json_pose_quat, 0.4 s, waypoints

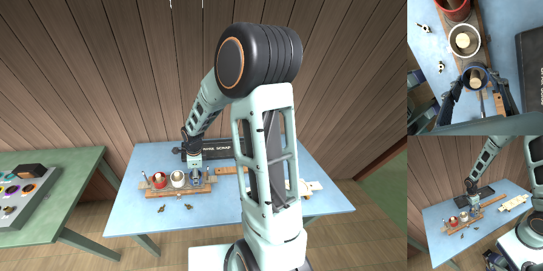R 406 136 91, 0 0 -100, 100 2 0, 66. Base. Camera 3 128 717, 74 -6 -67, -8 -100 0
{"arm": {"position": [0.406, 0.136, 0.091], "rotation": [0.001, 0.701, 0.713, 0.000], "gripper": 0.066}, "base": [0.000, 0.000, 0.000]}

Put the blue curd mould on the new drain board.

{"arm": {"position": [0.404, 0.122, 0.217], "gripper": 0.061}}
